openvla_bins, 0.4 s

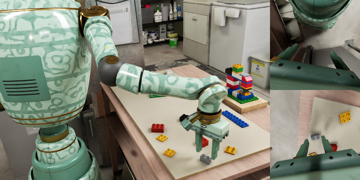R 225 193 787, 7 90 42, -69 -26 68, 43. L -369 140 1360, 7 91 41, -99 4 10, 110. Base. Camera 1321, -8 -91 -41

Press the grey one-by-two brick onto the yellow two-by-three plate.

128 140 134 128 130 129 100 128 128 128 128 128 128 255 128 128 128
